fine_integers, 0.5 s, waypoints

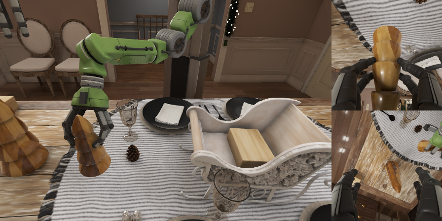R 688 -67 446, 0 0 -100, 26 97 0, 126, tips 18 -74 147, 18 74 147, -18 74 147, -18 -74 147. L 694 236 196, 46 32 -83, -58 81 -1, 43, tips 19 29 145, 18 -30 146, -18 -30 146, -18 29 146. Camera 828 622 548, -64 -52 -56, -65 76 3
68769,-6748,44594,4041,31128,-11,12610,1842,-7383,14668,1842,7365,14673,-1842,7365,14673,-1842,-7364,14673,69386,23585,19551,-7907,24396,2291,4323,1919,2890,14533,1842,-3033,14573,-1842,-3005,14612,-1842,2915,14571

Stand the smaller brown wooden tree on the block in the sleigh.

68788,-6734,44556,4043,31124,-10,12610,1842,-7381,14669,1842,7362,14674,-1842,7362,14674,-1842,-7362,14675,62601,30314,28683,-11175,24193,2891,2826,1825,287,13533,1842,966,12874,-1842,996,12813,-1842,-989,12869
